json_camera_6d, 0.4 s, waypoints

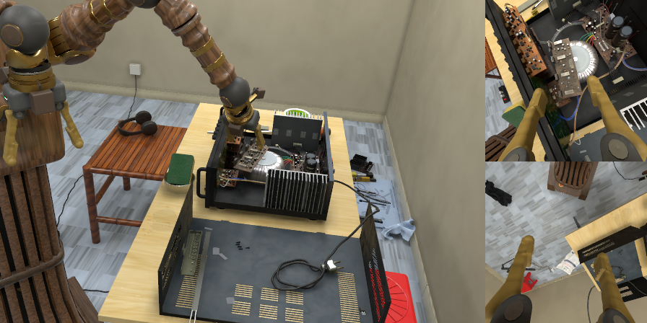R -348 -23 811, -7 86 51, 78 -27 56, 100. L 9 -61 1248, 13 48 87, 93 25 -28, 69. Camera 760, 7 -86 -51
{"right": {"position": [-0.348, -0.023, 0.811], "rotation": [-0.623, -0.439, 0.648, 0.779, -0.274, 0.564], "gripper": 0.100}, "left": {"position": [0.009, -0.061, 1.248], "rotation": [0.350, -0.841, 0.413, 0.928, 0.250, -0.278], "gripper": 0.069}}

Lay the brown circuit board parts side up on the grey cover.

{"right": {"position": [-0.348, -0.023, 0.811], "rotation": [-0.623, -0.438, 0.648, 0.779, -0.275, 0.563], "gripper": 0.100}, "left": {"position": [0.012, -0.039, 1.277], "rotation": [0.349, -0.841, 0.413, 0.928, 0.248, -0.279], "gripper": 0.069}}
